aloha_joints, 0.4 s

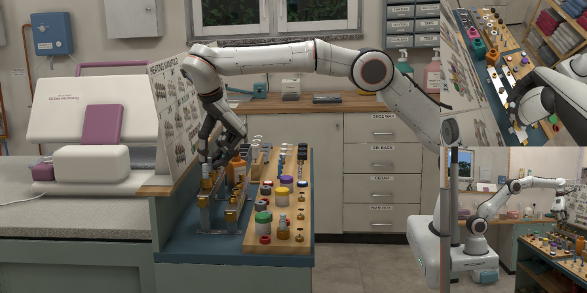R joints -5 38 53 -61 122 111, 733 -25 1038, 40 2 -92, -74 -58 -34, 12, tips 20 50 176, 33 80 176, 9 86 178, -14 61 79, -31 59 72. Torso joints 442. Base. Camera 450 1349 1435, 17 -95 -25, -98 -17 -5
[-0.095, 0.664, 0.920, -1.056, 2.128, 1.929, 0.09, 0.020, 0.050, 0.176, 0.033, 0.080, 0.176, 0.009, 0.086, 0.178, -0.014, 0.061, 0.079, -0.031, 0.059, 0.072, 0.442, 0.000, 0.000, 0.000]

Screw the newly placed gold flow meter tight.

[-0.041, 0.443, 1.259, -0.805, 1.567, 1.441, 0.08, 0.020, 0.051, 0.176, 0.033, 0.081, 0.176, 0.009, 0.086, 0.178, -0.015, 0.062, 0.079, -0.030, 0.059, 0.072, 0.441, 0.000, 0.000, 0.000]
